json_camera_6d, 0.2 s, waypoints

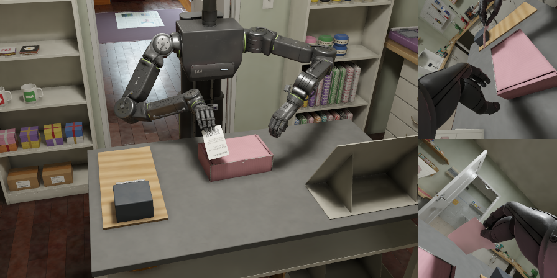R 9 -37 1564, 22 90 -37, 17 -41 -89, 0, tips 13 36 104, 18 45 105, 3 43 105, -10 39 101, -23 42 92. L 259 -29 1623, -4 87 49, 81 -26 53, 44, tips 13 -11 104, 18 -67 105, 4 -67 105, -11 -68 102, -23 -70 92. Base. Camera 975, 1 -85 -52
{"right": {"position": [0.009, -0.037, 1.564], "rotation": [0.960, -0.131, 0.246, 0.173, -0.412, -0.894], "gripper": 0.000, "thumb": [0.013, 0.036, 0.104], "index": [0.018, 0.045, 0.105], "middle": [0.003, 0.043, 0.105], "ring": [-0.010, 0.039, 0.101], "little": [-0.023, 0.042, 0.092]}, "left": {"position": [0.259, -0.029, 1.623], "rotation": [-0.592, -0.419, 0.688, 0.805, -0.263, 0.531], "gripper": 0.044, "thumb": [0.013, -0.011, 0.104], "index": [0.018, -0.067, 0.105], "middle": [0.004, -0.067, 0.105], "ring": [-0.011, -0.068, 0.102], "little": [-0.023, -0.070, 0.092]}, "base": [0.000, 0.000, 0.000]}

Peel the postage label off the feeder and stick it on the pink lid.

{"right": {"position": [0.070, -0.053, 1.594], "rotation": [0.956, -0.135, 0.262, 0.188, -0.404, -0.895], "gripper": 0.000, "thumb": [0.014, 0.047, 0.099], "index": [0.017, 0.038, 0.102], "middle": [0.003, 0.039, 0.103], "ring": [-0.010, 0.039, 0.101], "little": [-0.023, 0.042, 0.092]}, "left": {"position": [0.251, -0.027, 1.623], "rotation": [-0.511, -0.449, 0.733, 0.859, -0.243, 0.451], "gripper": 0.044, "thumb": [0.013, -0.010, 0.104], "index": [0.018, -0.067, 0.105], "middle": [0.004, -0.067, 0.105], "ring": [-0.011, -0.067, 0.102], "little": [-0.023, -0.069, 0.092]}, "base": [0.000, 0.000, 0.000]}
